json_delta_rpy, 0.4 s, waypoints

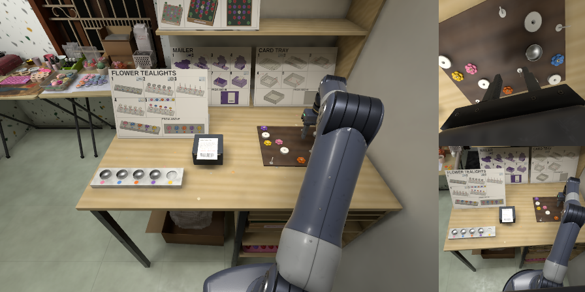R 591 -295 77, 0 0 -100, -16 -99 0, 46. Base. Head -6 45. Camera 22 144 632, 70 -7 -71, -10 -99 0

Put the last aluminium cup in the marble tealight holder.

{"arm": {"position": {"x": 8.4, "y": -62.5, "z": -14.6}, "rotation": {"roll": 0.0, "pitch": 0.1, "yaw": 0.0}}, "base": {"forward": 0.0, "left": -0.1, "turn_left": 0.0}}
